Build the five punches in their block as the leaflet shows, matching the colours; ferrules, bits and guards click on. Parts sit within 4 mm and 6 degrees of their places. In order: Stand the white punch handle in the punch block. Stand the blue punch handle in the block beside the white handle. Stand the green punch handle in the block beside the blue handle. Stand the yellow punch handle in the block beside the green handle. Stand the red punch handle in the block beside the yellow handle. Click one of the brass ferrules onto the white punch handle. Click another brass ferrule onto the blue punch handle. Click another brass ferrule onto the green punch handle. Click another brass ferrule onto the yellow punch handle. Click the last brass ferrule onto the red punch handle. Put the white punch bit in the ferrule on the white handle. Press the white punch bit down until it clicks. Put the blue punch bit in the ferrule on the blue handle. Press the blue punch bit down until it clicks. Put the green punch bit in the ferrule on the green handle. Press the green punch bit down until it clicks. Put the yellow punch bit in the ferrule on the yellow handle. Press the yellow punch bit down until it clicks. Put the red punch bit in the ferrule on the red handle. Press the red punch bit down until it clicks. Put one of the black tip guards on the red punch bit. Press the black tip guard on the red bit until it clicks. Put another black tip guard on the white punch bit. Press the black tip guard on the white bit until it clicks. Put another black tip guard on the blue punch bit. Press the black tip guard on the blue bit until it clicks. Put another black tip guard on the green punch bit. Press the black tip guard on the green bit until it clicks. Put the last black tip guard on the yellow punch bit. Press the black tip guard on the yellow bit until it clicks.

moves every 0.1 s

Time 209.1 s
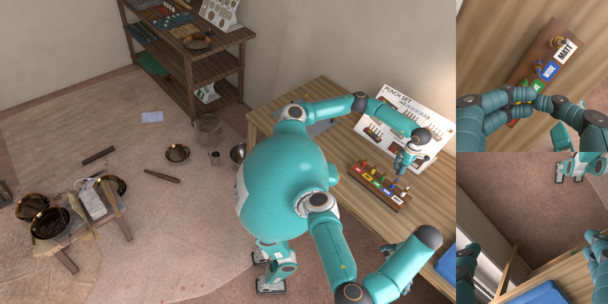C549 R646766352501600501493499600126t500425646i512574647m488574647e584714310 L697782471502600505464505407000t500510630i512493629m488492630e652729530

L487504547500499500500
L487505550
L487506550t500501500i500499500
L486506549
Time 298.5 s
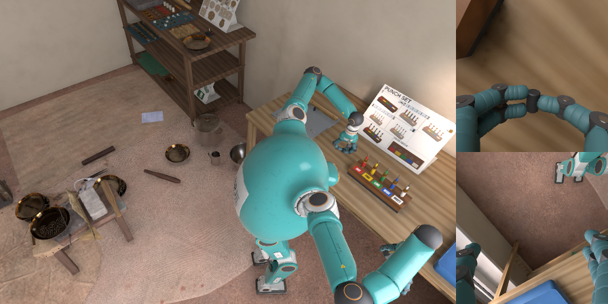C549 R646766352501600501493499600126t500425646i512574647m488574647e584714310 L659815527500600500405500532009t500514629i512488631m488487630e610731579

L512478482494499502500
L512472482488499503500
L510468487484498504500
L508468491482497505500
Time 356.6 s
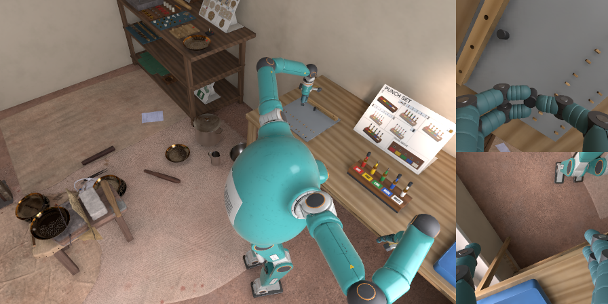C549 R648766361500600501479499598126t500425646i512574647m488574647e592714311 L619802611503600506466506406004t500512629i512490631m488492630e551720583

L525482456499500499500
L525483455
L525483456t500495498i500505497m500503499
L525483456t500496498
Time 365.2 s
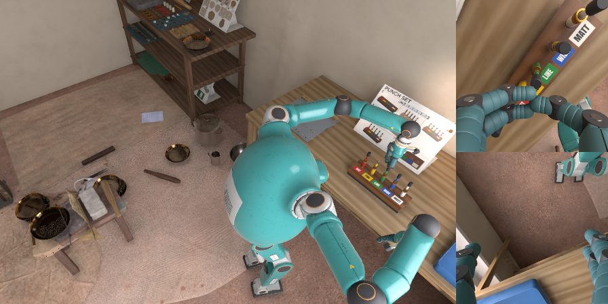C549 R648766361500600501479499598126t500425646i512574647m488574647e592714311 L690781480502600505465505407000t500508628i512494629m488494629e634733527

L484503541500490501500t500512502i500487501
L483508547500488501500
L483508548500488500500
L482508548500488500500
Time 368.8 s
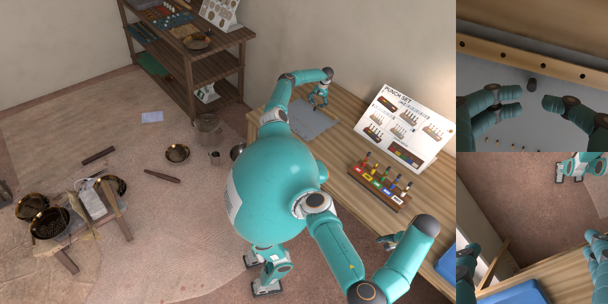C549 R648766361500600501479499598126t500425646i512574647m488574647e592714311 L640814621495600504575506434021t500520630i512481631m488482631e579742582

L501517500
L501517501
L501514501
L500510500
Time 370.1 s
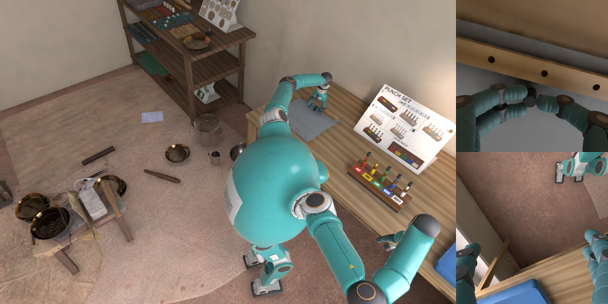C549 R648766361500600501479499598126t500425646i512574647m488574647e592714311 L640822621495600504575506434008t500513630i512487631m488488631e581746581

Lt500497500i500505500m500505500
Lt500502500i500499500m500505500
Lt500499499i500501499m500501499
Lt500496497i500504498m500502498
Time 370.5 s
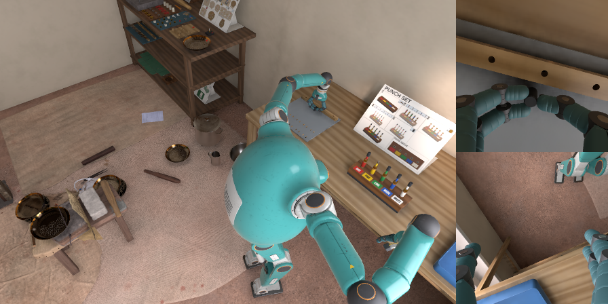C549 R648766361500600501479499598126t500425646i512574647m488574647e592714311 L640822621495600504575506434007t500514630i512488631m488491631e581746581

Lt500494496i500505497
L500498500t500495497i500504498m500503498
L500495500i500504498
L500490500
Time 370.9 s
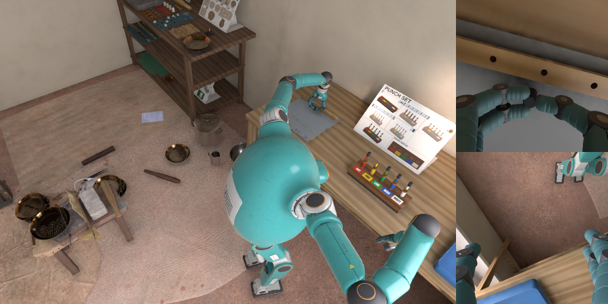C549 R648766361500600501479499598126t500425646i512574647m488574647e592714311 L640820621495600504575506434005t500512629i512490630m488491630e581746581

L500485500
L500483500
L500483500
L500487500
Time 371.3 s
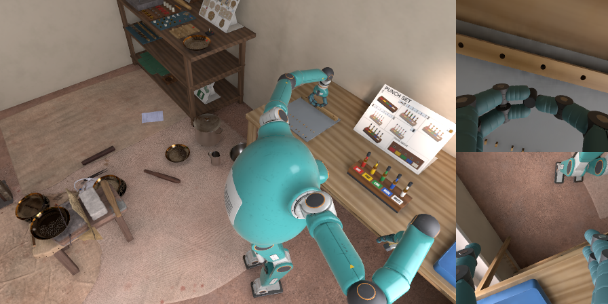C549 R648766361500600501479499598126t500425646i512574647m488574647e592714311 L640814621496600504575506434005t500512629i512490630m488491630e579742581

hold
hold
hold
L501490497
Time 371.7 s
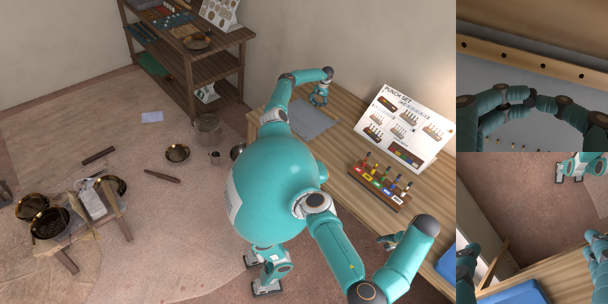C549 R648766361500600501479499598126t500425646i512574647m488574647e592714311 L640812621495600504575506434005t500512629i512490630m488491630e579741582

L503479493
L506471484500503500500
L509469473500506500500
L513471462500509500500
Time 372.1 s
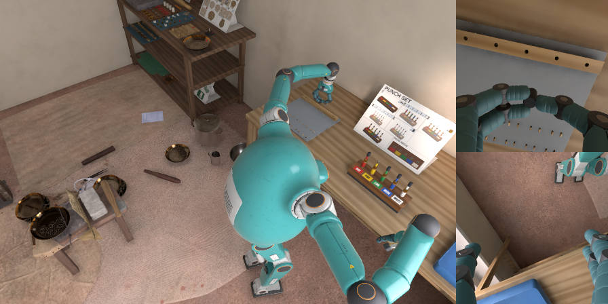C549 R648766361500600501479499598126t500425646i512574647m488574647e592714311 L644799611496600504570506429005t500512629i512490630m488491630e576735582

L515475456500511500500i500505498m500504498
L516478454500513500500t500495498
L517479454500513500500t500494497i500506497m500505497
L517480453500513500500
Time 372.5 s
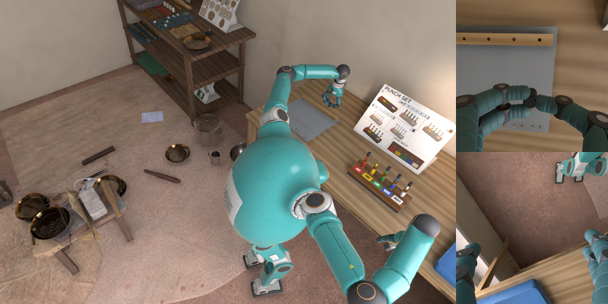C549 R648766361500600501479499598126t500425646i512574647m488574647e592714311 L650789591497600506555507417004t500512629i512490630m488491630e576731582

L516480453500513500500t500495498i500505498m500504498
L516479452500513500500t500496498i500504498
L517479453500513500500m500503498e519494493
L517480453500513500500
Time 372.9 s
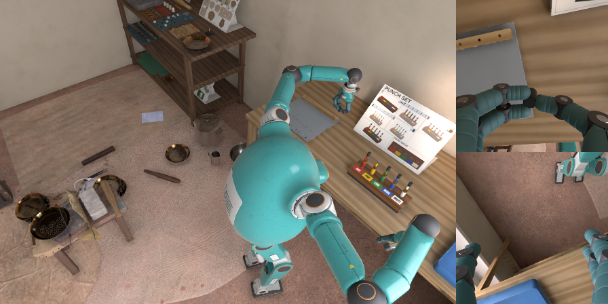C549 R648766361500600501479499598126t500425646i512574647m488574647e592714311 L657780570499600508538507408004t500512629i512490630m488491630e583729580

L517482452499513500500
L517489451499513500500
L517493450500513499500
L518496449500514499500
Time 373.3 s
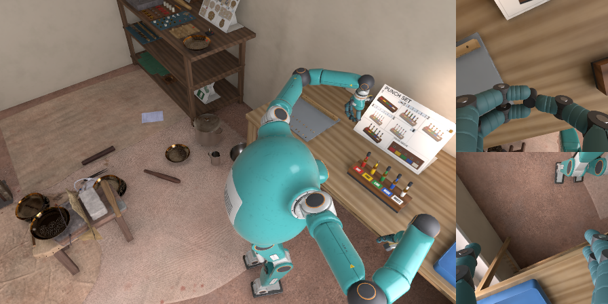C549 R648766361500600501479499598126t500425646i512574647m488574647e592714311 L665775548502600508518507402004t500512629i512490630m488491630e595729575

L518499449500514500500
L518500449500513500500
L517500449500513500500
L517500449500514499500
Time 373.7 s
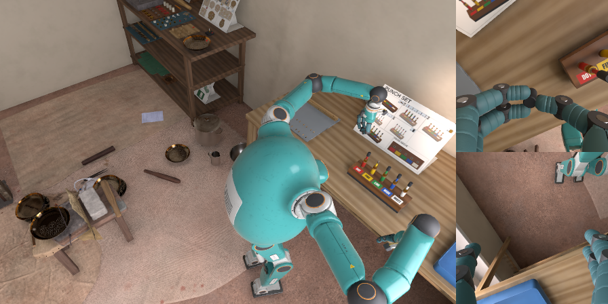C549 R648766361500600501479499598126t500425646i512574647m488574647e592714311 L672775525503600507497508400004t500512629i512490630m488491630e609731565

L518500449500514499500
L518500450500513499500e528490470
L518500449500513499500e527487467
L517500449500513499500
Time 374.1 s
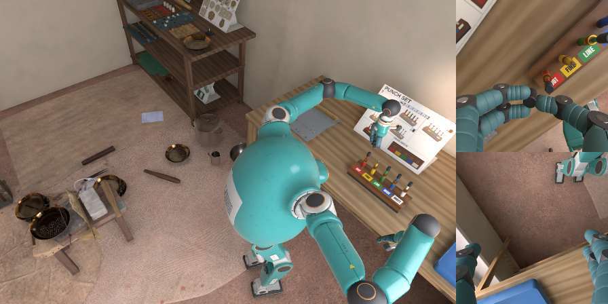C549 R648766361500600501479499598126t500425646i512574647m488574647e592714311 L680775502505600507477508403004t500512629i512490630m488491630e621728551

L516502451500513500500m500503499
L513510463500510500500
L509516476500507499500
L504517489
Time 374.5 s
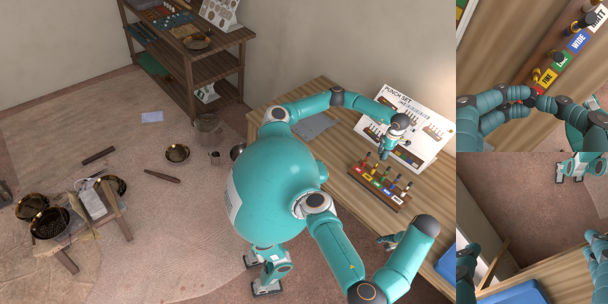C549 R649766361500600501479499598126t500425646i512574647m488574647e592714311 L684780488506600507464509407004t500512629i512490630m488491630e629730538

L501511497
L500506500
hold
hold
hold
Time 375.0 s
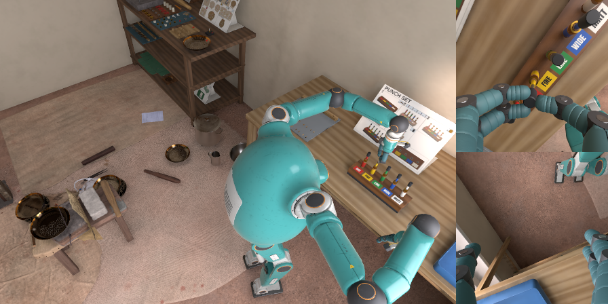C549 R648766361500600501479499598126t500425646i512574647m488574647e592714311 L685782487507600507464509407004t500512629i512490630m488491630e629732538

L499500501
L499502501500500501500
L499504501
L499506501500500501500
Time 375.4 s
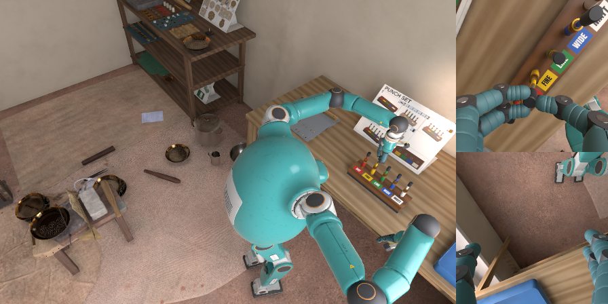C549 R648766361500600501479499598126t500425646i512574647m488574647e592714311 L684783488506600507464508407004t500512629i512490630m488491630e629732538

L500506501
L500506500
L500506500
L500505500
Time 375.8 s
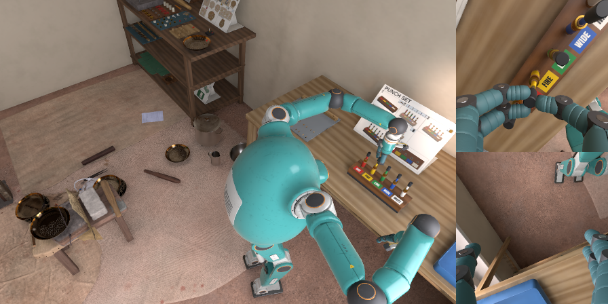C549 R648766361500600501479499598126t500425646i512574647m488574647e592714311 L684786488506600507464508407004t500512629i512490630m488491630e629734538

L500505500
L500506499
L500506500
L500505500
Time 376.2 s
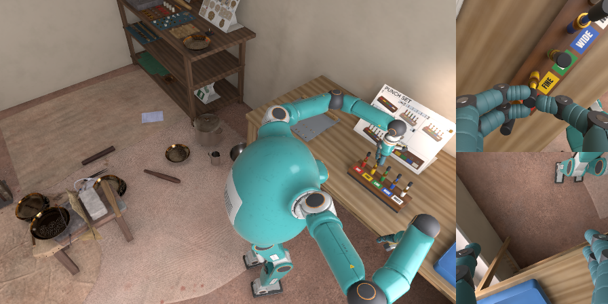C549 R648766361500600501479499598126t500425646i512574647m488574647e592714311 L684788488506600507464508407004t500512629i512490630m488491630e629735539

L500505500
L500505500
L500500500i500505497m500504498
hold
hold
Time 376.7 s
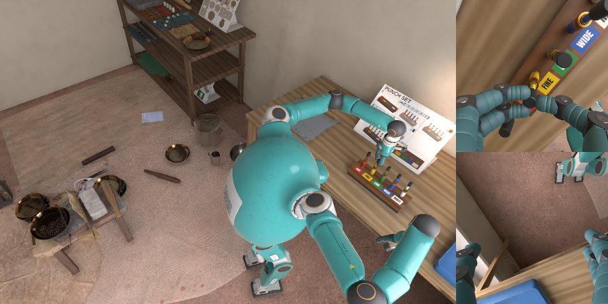C549 R648766361500600501479499598126t500425646i512574647m488574647e592714311 L684789488506600506464508407004t500512629i512490630m488491630e629735538

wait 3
Lt500496499
Lt500498499i500502499m500502499
Lt500501500i500499500m500499500
Lt500502500i500498500m500498500
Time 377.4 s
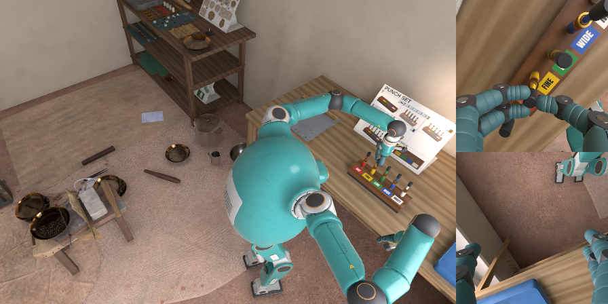C549 R648766361500600501479499598126t500425646i512574647m488574647e592714311 L684789488506600506464508407005t500513629i512489630m488491630e629735539

Lt500503500i500497500m500497500
Lm500497500
Li500498500
Lm500497500
hold
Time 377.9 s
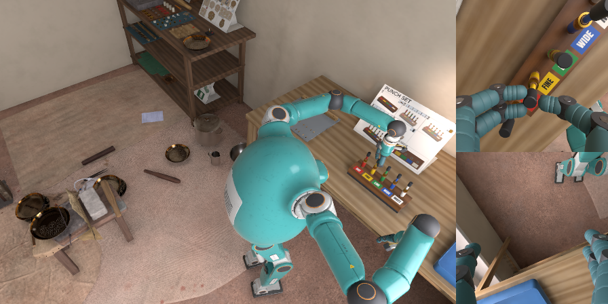C549 R648766361500600501479499598126t500425646i512574647m488574647e592714311 L684789488506600507464508407012t500515629i512486630m488487630e629735539

L500496500
L500491500
L497490502500500501500
L494492503499500502500t500497500i500502500m500502500
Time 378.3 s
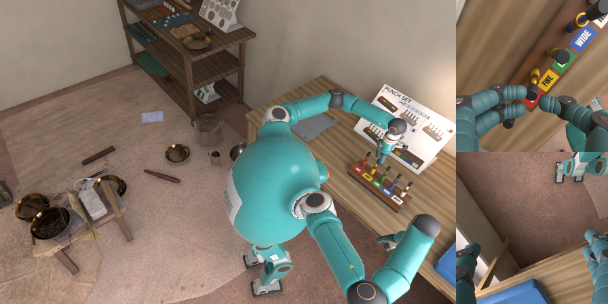C549 R648766361500600501479499598126t500425646i512574647m488574647e592714311 L683786488505600506464508407012t500515629i512486630m488486630e629734539

L495495502499500502500t500495500i500505500m500505500
L498498502499500502500t500495500
L500501501499500502500t500496500i500505500m500505500
L500503500t500497500i500505500m500505500
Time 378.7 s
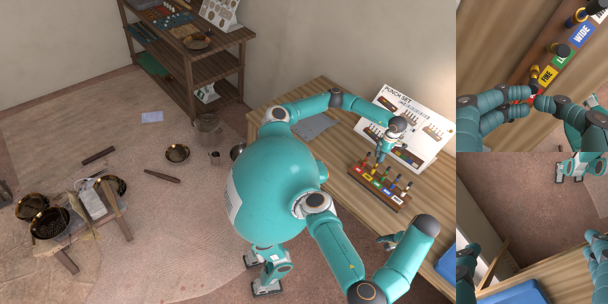C549 R648766361500600501479499598126t500425646i512574647m488574647e592714311 L682785489502600505464505407003t500510629i512491630m488490630e629733540

L500508499t500497500i500505500m500505500
L500512500t500496500m500504500
L500514500t500501500i500501500m500501500
L499518501t500498499i500503499m500502498
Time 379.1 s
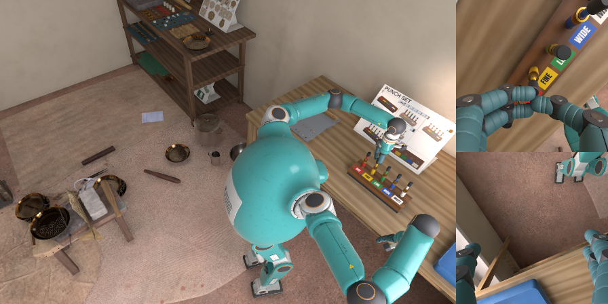C549 R648766361500600501479499598126t500425646i512574647m488574647e592713311 L682787488503600504464505407000t500506628i512495629m488495631e629735540

L499518502t500496498i500504499m500505497
L500515502t500495499i500504500m500505497
L500506502
L499494502
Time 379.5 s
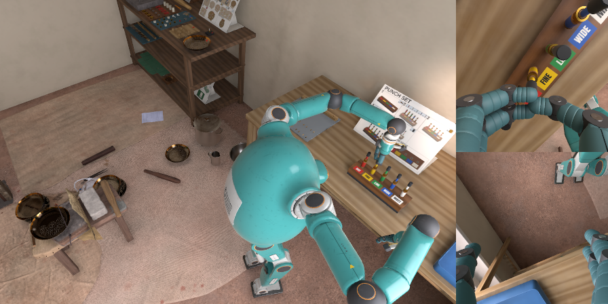C549 R648767361500600501479499598126t500425646i512574647m488574647e592714311 L682787488502600504464505407000t500505626i512498627m488497629e629735540

L500491502
Li500504500m500504498
Lt500496498i500504499
hold
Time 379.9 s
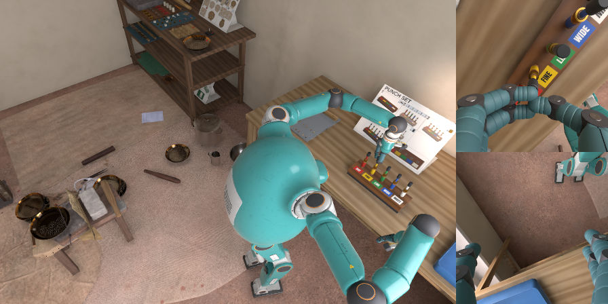C549 R648766361501600501479499598126t500425646i512574647m488574647e592714311 L682785489502600505464505407000t500504627i512498629m488497629e629734540

L500500500t500495498i500504498m500504498
L498493500t500500499i500500499m500500498
L495483500t500510502i500490502m500490501
L485476501t500518503i500483502m500483501
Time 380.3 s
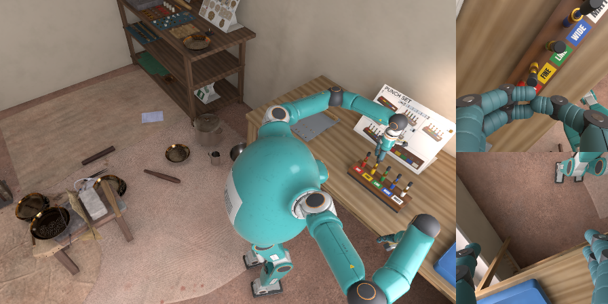C549 R648766361500600501479499598126t500425646i512574647m488574647e592714311 L681780489502600505464505407000t500509628i512493629m488492629e628732540

L472475501t500518503i500481502m500482502
L463474502t500511501m500488501e486479520
L459473502e484474521
L457473501e484478519
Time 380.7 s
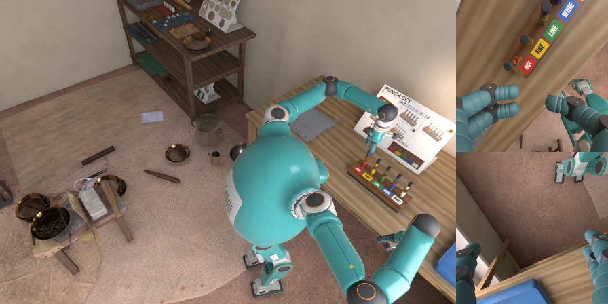C549 R648766361500600501479499598126t500425646i512574647m488574647e592714311 L664768490503600505464506407029t500524629i512477631m488478631e623723548

L457475501e482475516
L463476501e482474513
L470481501e486481510
L479489501
